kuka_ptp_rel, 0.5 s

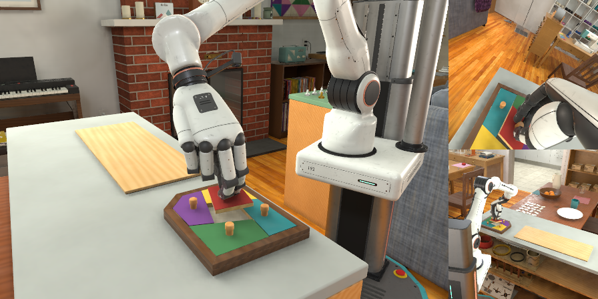R joints 17 24 93 14 78 -113, 608 -40 80, -15 -2 -99, 49 87 -9, 4, tips 22 53 177, 34 79 178, 9 78 179, -14 61 80, -31 60 72. Torso joints 400. Camera 1090 338 369, -74 -59 -34, -62 78 -1

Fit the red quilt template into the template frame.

PTP_REL {A1 -0.55, A2 0.79, A3 0.56, A4 0.94, A5 -1.37, A6 -0.51}
GRIP(0.0)
SET_thumb({thumb_x -0.7, thumb_y -2.0, thumb_z 0.9})
SET_middle({middle_x 0.3, middle_y 1.0, middle_z -0.3})
